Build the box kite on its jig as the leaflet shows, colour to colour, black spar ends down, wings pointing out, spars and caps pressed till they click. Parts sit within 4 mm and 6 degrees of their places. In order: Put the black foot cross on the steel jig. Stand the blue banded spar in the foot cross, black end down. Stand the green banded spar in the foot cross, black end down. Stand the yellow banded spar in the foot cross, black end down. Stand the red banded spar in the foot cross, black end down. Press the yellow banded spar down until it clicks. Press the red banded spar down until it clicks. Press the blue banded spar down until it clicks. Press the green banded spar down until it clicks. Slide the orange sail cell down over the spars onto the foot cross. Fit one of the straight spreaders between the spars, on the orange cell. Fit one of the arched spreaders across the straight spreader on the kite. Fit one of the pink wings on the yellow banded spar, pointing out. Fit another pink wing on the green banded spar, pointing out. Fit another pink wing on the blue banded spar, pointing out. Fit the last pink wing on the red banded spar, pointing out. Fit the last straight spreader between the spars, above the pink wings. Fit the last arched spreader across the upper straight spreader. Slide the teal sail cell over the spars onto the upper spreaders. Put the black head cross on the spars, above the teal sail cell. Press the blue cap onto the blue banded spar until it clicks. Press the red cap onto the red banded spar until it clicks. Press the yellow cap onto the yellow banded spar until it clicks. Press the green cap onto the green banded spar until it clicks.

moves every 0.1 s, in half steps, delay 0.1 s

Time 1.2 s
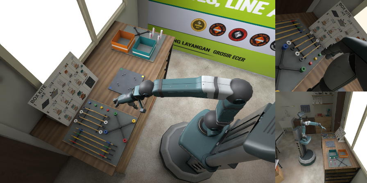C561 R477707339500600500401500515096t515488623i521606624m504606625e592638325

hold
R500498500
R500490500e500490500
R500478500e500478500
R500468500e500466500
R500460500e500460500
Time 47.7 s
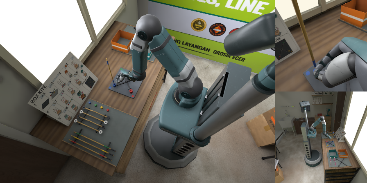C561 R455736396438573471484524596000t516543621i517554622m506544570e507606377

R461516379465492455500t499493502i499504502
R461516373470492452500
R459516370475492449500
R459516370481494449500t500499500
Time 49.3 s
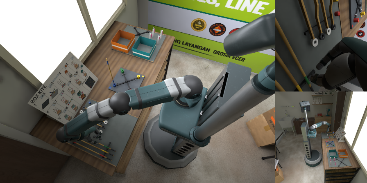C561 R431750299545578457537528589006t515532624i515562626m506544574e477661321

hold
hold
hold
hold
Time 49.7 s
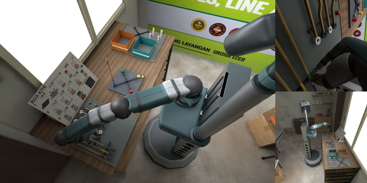C561 R431751298547578458538525589005t515533624i515562626m506544574e477668320

R502518501
R502534501
R502540501
R500534500
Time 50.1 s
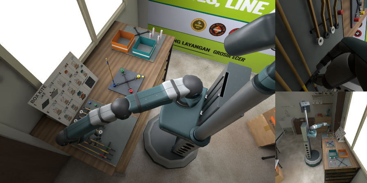C561 R431755298547578458538525589005t515533624i515562626m506544574e477671320

R500528500
R500522500
R499514502
hold
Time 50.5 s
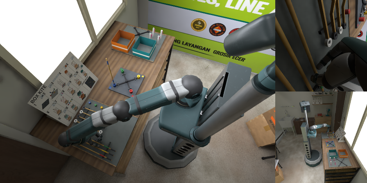C561 R431761298547578458538525589005t515533624i515562626m506544574e477678320

hold
Ri500500499
Rt500504501i501494500
R499504498t500504500i501495500
R499504498500498500500t500505500
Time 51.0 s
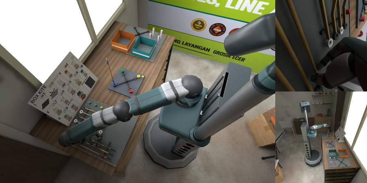C561 R431761298547578458538525589004t515534624i515561626m506544574e477679320

Rt500506500i501494500
hold
Rt500502499i500497499
R500504500500500500500t501506497i501494497m500500498
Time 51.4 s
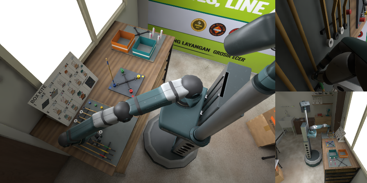C561 R431761298547577458537525589000t515537626i516556627m506544574e478680320

Rt501508496i501492496m500500497
Ri501494497m500500497
Rm500500497
Rm500500497
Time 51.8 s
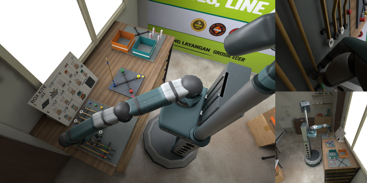C561 R431762298547577458538525589000t515538624i516555626m506544571e478681320

hold
Rt501507498m500500497
hold
Rm500500497
Rm499498499
Ri501495498
Rm499498499
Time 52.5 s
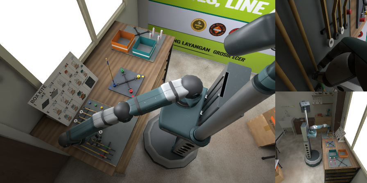C561 R431762298547577458538525589000t515538624i516555626m506543567e478681320

hold
hold
Rm500499499
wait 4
R502478501498500506500
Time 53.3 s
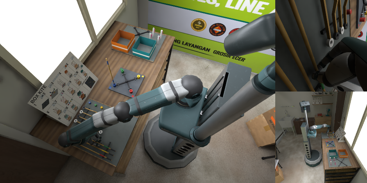C561 R431762298547577458537525589000t515538624i516555625m505541565e478681320

R506452502497500512500
R511430513494500515500m500499498
R515422529492502514500
R517408550491504516500
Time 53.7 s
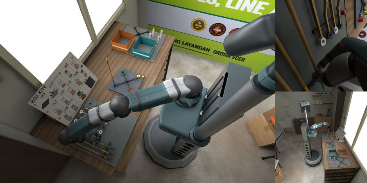C561 R431756298543579457536529589000t515538624i516556625m506541565e477659321

R521398566488504520500
R524394577487504523500
R525396582489506524500i501495498
R524400586491506526500
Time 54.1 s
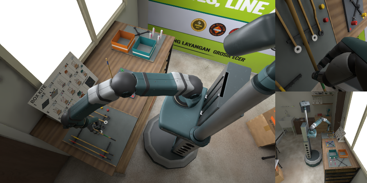C561 R435733312529581448533542584000t515539624i516556625m506540564e485627330

R525404588490506528500
R526408592492506529500
R528412595495508532500
R527416597497508534500
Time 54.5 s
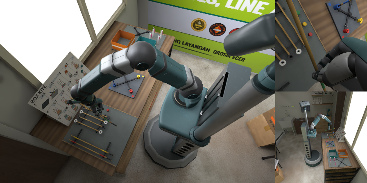C561 R439713332509581442526554580000t515539624i516556625m506540564e502603343

R528420599499508535500
R531426604502510536500
R533432607506510537500
R533438611510510538500
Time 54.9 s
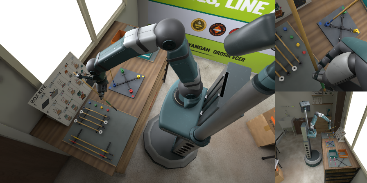C561 R443698350487580441518560578000t515539624i516557625m506540564e525589351

R536444616514510539500
R539452621518512538500
R540464623523514537500
R538482625527514537500
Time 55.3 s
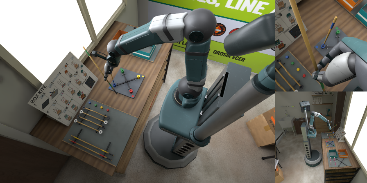C561 R449685373461577449507557582000t515539624i516557625m506540564e545583351

R537502622530512533500
R533530619531512529500
R528552616532512526500
R521576610533510522500
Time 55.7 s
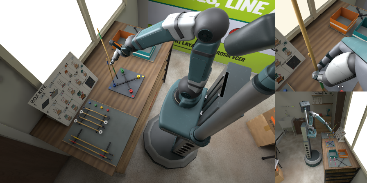C561 R456684400436571471501539592000t515539624i517557625m506540564e551583351

R519590605532510519500
R517602596531510517500
R517608590529508514500
R515606579526508511500
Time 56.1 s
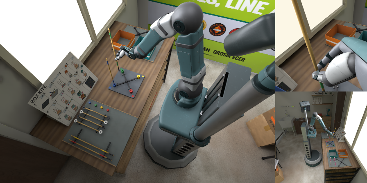C561 R459698419426566488503521598000t515539624i517557625m506540564e535588367

R512602568523506508500
R509584548517504507500
R508564531511504505500
R506536516
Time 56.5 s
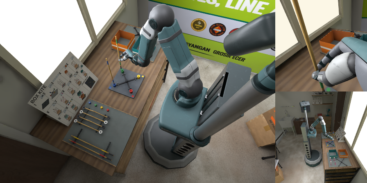C561 R461720435421561503506503600000t515539624i517557625m506540564e518604388

hold
R501504502
hold
hold
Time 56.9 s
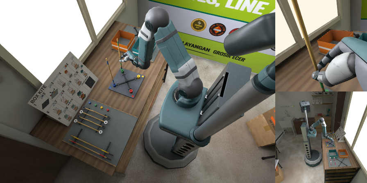C561 R462724437420560506507500600000t515539624i517557625m506540564e516609393

R500508500499500496500
R498514499496498493500
R496518499
R498516499
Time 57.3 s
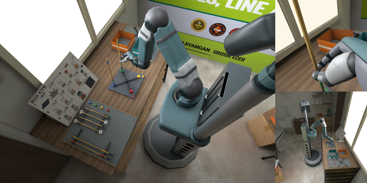C561 R462726437422562504507502600000t515539624i517557625m506540564e515609393

R500516500
R500516500
R500518500
R500520500
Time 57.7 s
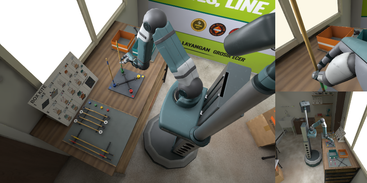C561 R461730437422562504506502600000t515539624i517557625m506540564e514612394

R502514501
hold
hold
hold
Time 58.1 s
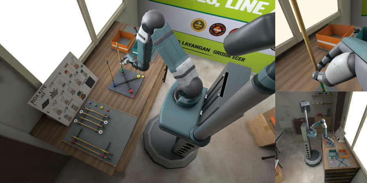C561 R461732437422563504507502600000t515539624i517557625m506540564e512614396

Rt500504499i500497499
Rt500501500i500499500
Rt500498500i500502500
Rt500496500i500504500
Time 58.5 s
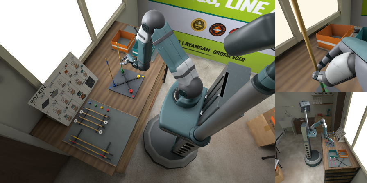C561 R461732437422563504507502600000t515538624i516557626m506540564e512614396

Rt500494500i499506500m500500502
Rt500493500i499505500m500502505
Rm501501505
Rm501503506
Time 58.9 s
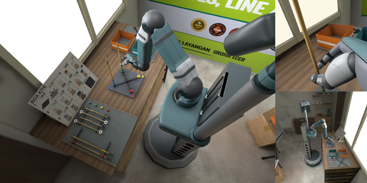C561 R461732437422563504507502600003t515533624i516563626m506540565e512614396

Rm500502505
Rm500501503
Rm500500502
Rm500500502
hold
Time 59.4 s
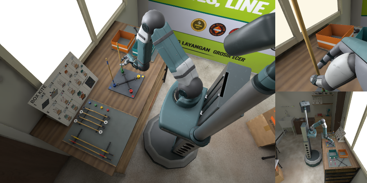C561 R461732437422563504507502600008t515530624i516564626m506542572e512614396

R506494500i500498499m500501502
R521478498500504500500t501507499i501491498m500501500
R535462493497506497500t501500500i500498499m500501501
R535456485488504492500t501509498i501491498m500501499
R523452475477504485500t500499500i500502500m500500501
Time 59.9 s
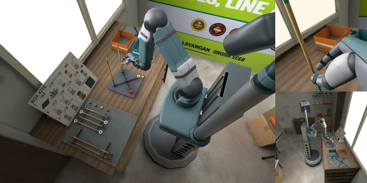C561 R464729437422563505508502600003t515533624i516559624m506543573e516610394

R510450465467502478500t500508498i501493498m500500499
R496448455460498472500t499497501i499504501m500500501
R480448447457496469500t500505499i500496499m500500499
R465452438457494467500t500495502i499506502m500500501
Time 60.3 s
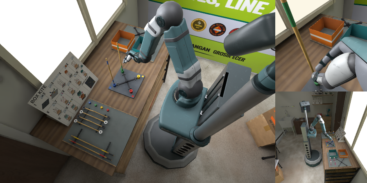C561 R469718430432573491512523597000t516538622i517555623m506544573e527595380

R456462428458490465500t500501500i500500501m499500500
R449476413462488465500t500495502i499505502m500500501
R447494398467488468500t500497501
R448512388473488472500
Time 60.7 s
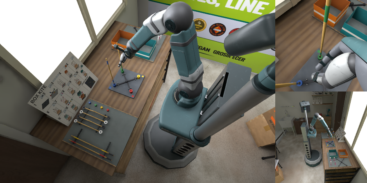C561 R462711414451580465515547587000t515536624i516558625m506544574e531590369

R454528381478488475500
R462540377483488479500
R470546377486490482500
R474548378489490480500
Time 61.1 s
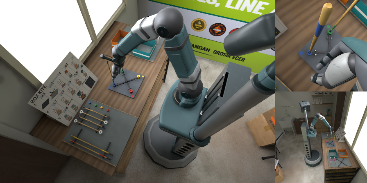C561 R455714394467580450518557580004t515533625i515560626m506544574e522593365

R476546379491490479500
R474546377492492477500
R474544377495492474500
R474542378496490470500
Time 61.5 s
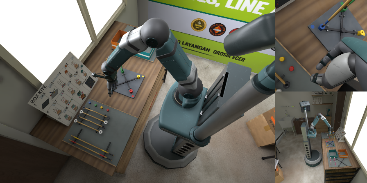C561 R449725365485580442522560577004t515533625i515560626m506544574e510598359

R473540380500490469500
R473540380502490469500
R475540381506490471500
R475540381509492469500
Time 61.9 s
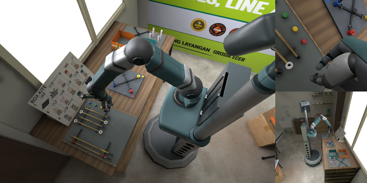C561 R445733339506581441530555578004t515533625i515560626m506544574e496608347

R475540381512492470500
R473540382514492471500
R474540383516494473500
R475540389517494476500
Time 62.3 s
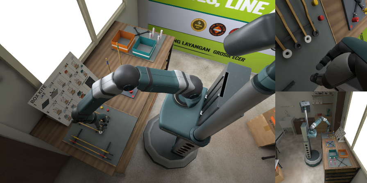C561 R441741313527582449536540584004t515533625i515560626m506544574e485627330

R478538400518494480500
R480534422515496483500
R487528449511498491500
R492522475505500495500
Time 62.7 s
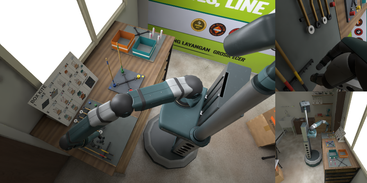C561 R437749291542582461537523590004t515533625i515560626m506544574e480654315

R495510495501500498500
hold
R497500503
hold
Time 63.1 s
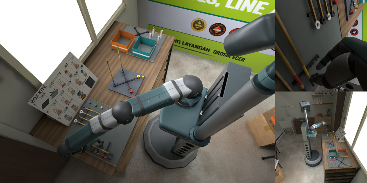C561 R436751288545582464538520591004t515533625i515560626m506544574e480663313

hold
R499516502
R499532502
R499540502
